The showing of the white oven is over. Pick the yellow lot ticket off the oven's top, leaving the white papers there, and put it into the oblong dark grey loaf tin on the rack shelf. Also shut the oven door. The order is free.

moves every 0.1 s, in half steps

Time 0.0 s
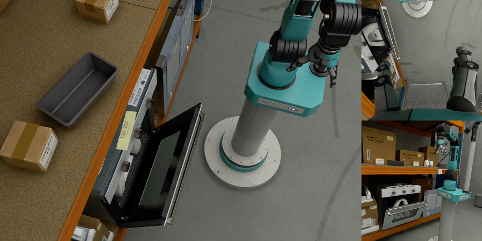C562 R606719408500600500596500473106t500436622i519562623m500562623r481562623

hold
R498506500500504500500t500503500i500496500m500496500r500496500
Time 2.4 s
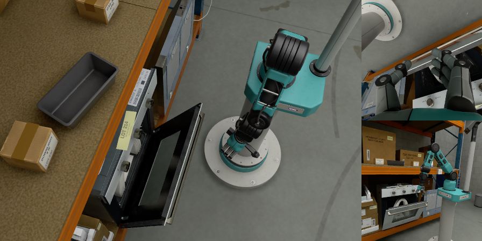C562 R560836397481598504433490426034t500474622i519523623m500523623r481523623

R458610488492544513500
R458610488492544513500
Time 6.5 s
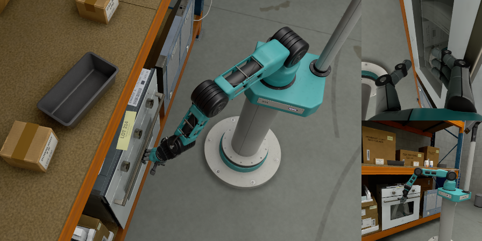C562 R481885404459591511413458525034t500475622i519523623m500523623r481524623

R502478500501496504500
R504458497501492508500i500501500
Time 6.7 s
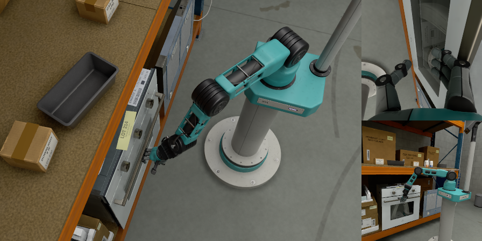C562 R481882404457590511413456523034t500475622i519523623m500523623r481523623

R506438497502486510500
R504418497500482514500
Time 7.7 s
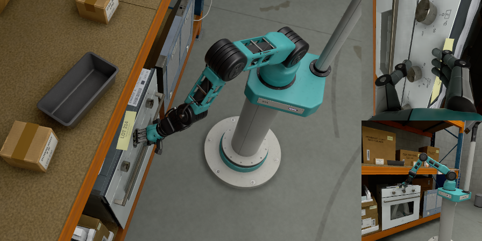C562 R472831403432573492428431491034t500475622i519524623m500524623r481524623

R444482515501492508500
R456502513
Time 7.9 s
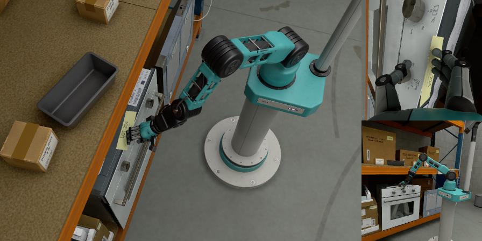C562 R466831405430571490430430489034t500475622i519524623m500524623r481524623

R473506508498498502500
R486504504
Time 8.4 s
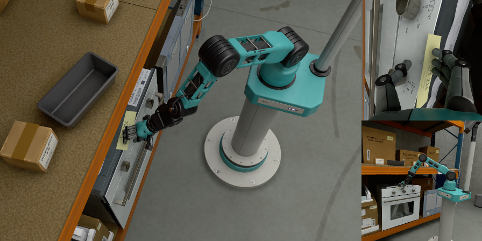C562 R463831405430571489430429489034t500475622i519524623m500524623r481524623

R496502499500498500500
R491504497500496500500
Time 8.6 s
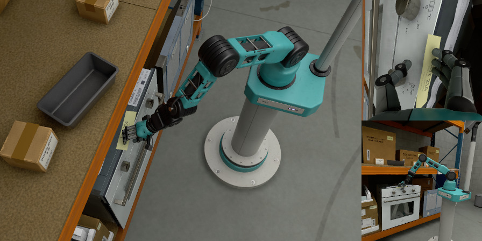C562 R463831405430571489430429489034t500475622i519524623m500524623r481524623

R491504497
R491506497
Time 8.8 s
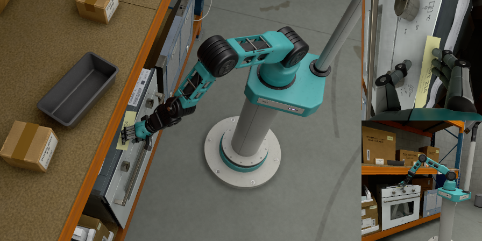C562 R462832405430571488430429488034t500475622i519524623m500524623r481524623

R491506497
R491504497
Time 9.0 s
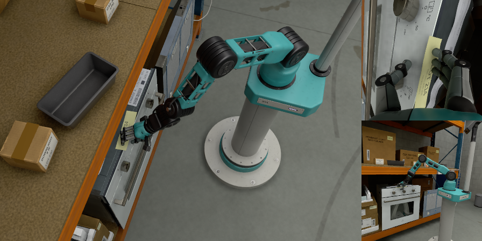C562 R461833404430571488430429488034t500475622i519524623m500524623r481524623

R491504495
R491506497
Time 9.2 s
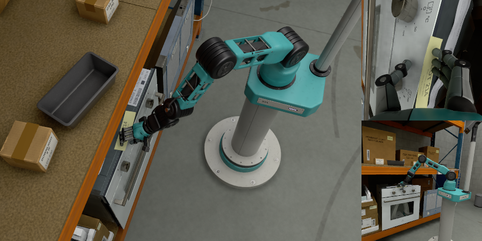C562 R460833404430571488430429488035t500475622i519524623m500524623r481524623

R494508499
R498510500
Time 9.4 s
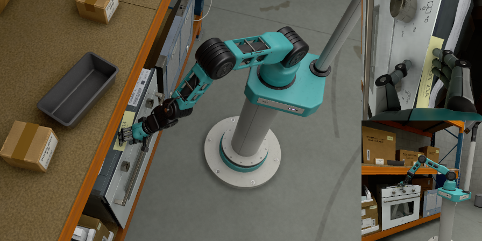C562 R459834404430570488431429488035t500475622i519525623m500525623r481524623

R500500500i500499500
Ri500498500r500499500
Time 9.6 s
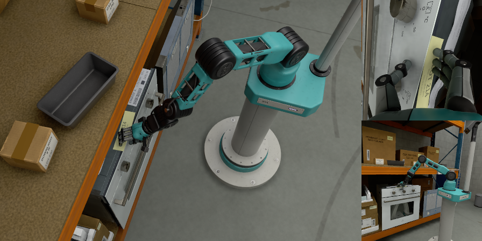C562 R459833404430571488430429488035t500475622i519525623m500525623r481525623

Rm500498500
Rm500499500
hold
Rm500499500
Ri500498500
R504502499500498500500r500499500
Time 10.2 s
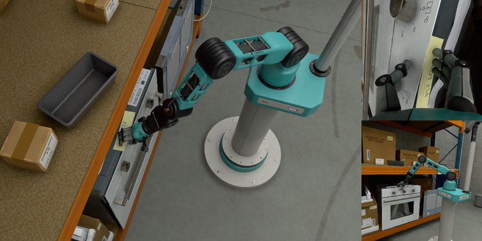C562 R459833404430571488430429488035t500475622i519525623m500524623r481524623

R508502499500494500500
R510502498500490500500i500497500m500498500
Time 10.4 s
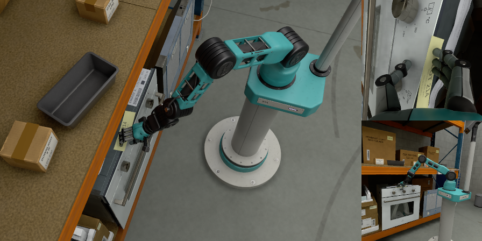C562 R460833404430571487431429487035t500475622i519525623m500525623r481524623

R510502498500490500500
R508498501
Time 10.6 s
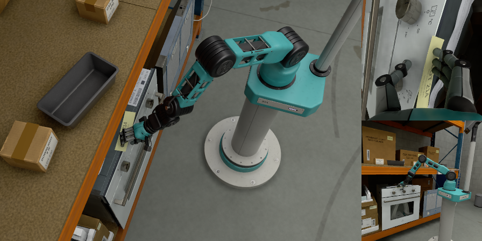C562 R461833404431570484431429484035t500475622i519525624m500525623r481524623

R504492499i500496499r500498500
Ri500496499
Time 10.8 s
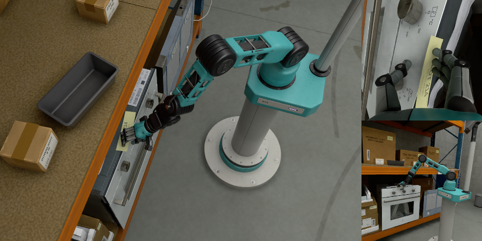C562 R461833404431571484431429484034t500475622i519524623m500524623r481524623

Ri500499499r500499500
R498498500i500501500m500500499r500501500
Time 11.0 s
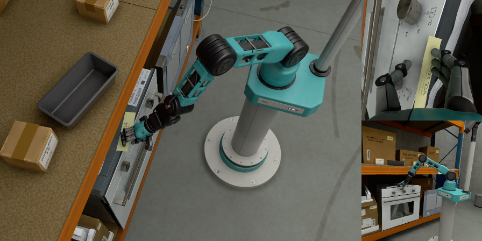C562 R461832404431571484431429484034t500475622i519522623m500523623r481523623

Rm500501500r500501500
Rm500501500
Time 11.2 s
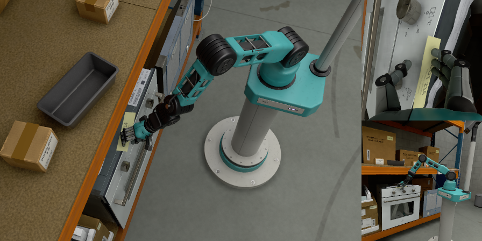C562 R461832404431571484431429484034t500475622i519523623m500524623r481524623

hold
Rt500503500i500498500m500497500r500497500
R502496498t500505500i500496500m500495500r500495500
R501494494i500496500r500495500
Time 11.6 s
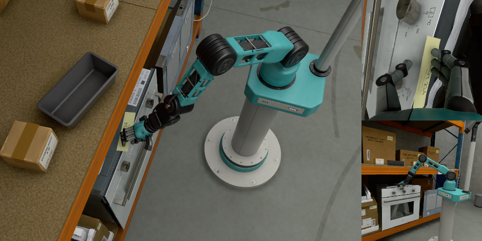C562 R461832403431571484431429484030t500476622i519521623m500521623r481521623

R501492494t500505500i500496500m500495500r500495500
R499494494t500505500i500496500m500495500r500495500
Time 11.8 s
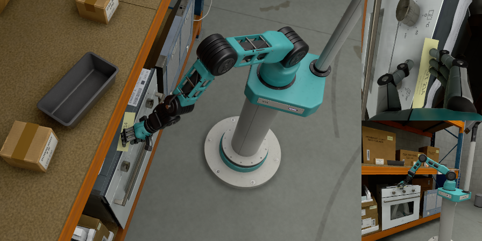C562 R461831403431571484431429484025t500479622i519519623m500519623r481519623

Rt500505500i500496500m500495500r500495500
Rt500505500i500496500m500495500r500495500
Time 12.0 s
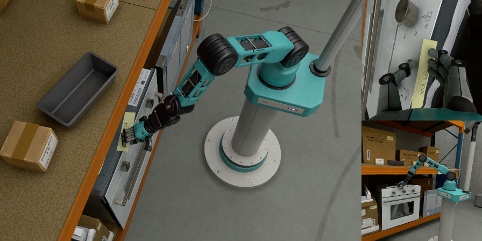C562 R461831402431571484431429484019t500482622i519517623m500516623r481516623

Rt500505500i500496500m500495500r500495500
Rt500505500i500496500m500495500r500495500
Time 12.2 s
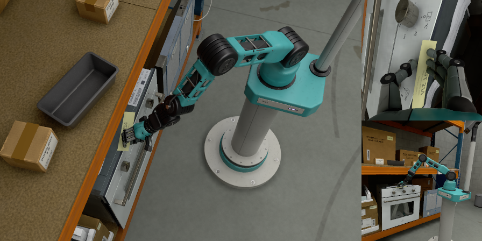C562 R461831402431571484431429484014t500484622i519515623m500513623r481513623

Rt500505500i500496500m500495500r500495500
Rt500505500i500496500m500495500r500494500
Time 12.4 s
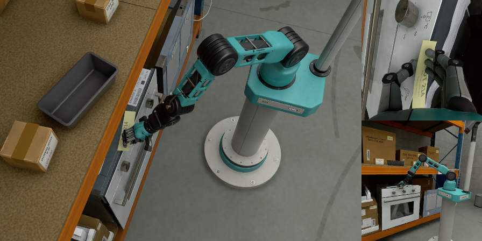C562 R461831402431571484431429484009t500487622i519512623m500511623r481511624

Rt500505500i500496500m500494500r500494500
Rt500505500i500495500m500494499r500493499
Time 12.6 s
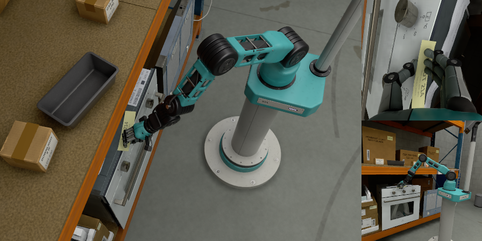C562 R461830402431570484431429484005t500489622i519511623m500510624r481509624

Rt500505500i500495500m500493499r500492499
Rt500501500i500494500m500493499r500492499
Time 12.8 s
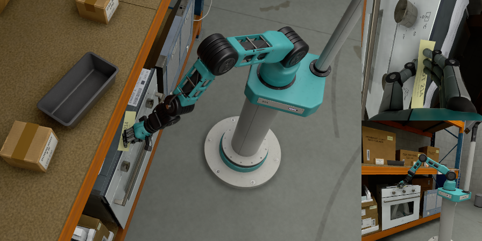C562 R461830402431570484432429484003t500490622i519509624m500508624r481508625

Ri500494500m500497499r500496499
Rt500500499i500493499
R504502501i500492499r500497498
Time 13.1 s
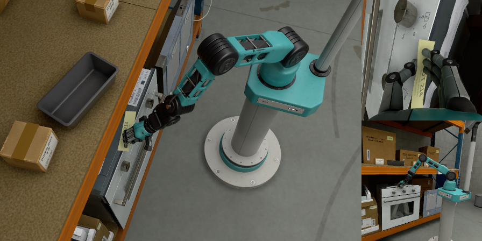C562 R461830402431570484432429484003t500490623i519507625m500508624r481507625

R511494502t500503499i500496498m500496499r500495498
R520480501t500507497i500495497m500495498r500493497
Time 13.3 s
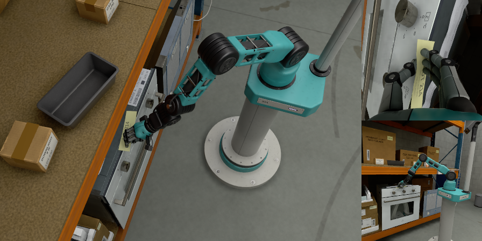C562 R462829402431570484431429484002t500489622i519505625m500506624r481506624

R538460494t500509496i500495497m500495498r500492497
R552442486498502500500t500508497
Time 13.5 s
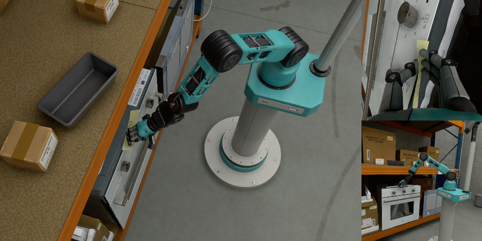C562 R466825402431570484431429484000t500492621i519503623m500505623r481503623

R564426480496502499500
R567416475496502499500
